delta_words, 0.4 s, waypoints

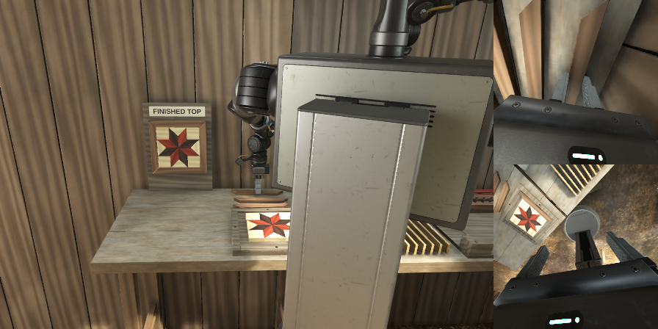R 368 201 924, 0 100 0, 89 0 -46, 110. L 60 632 1388, 1 100 0, -2 0 100, 26. Base. Camera 654, 1 35 94, 100 -2 0

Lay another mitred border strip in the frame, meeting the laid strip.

R right 0 L up 30 near 5 tipleft 1 close 26 B500500500
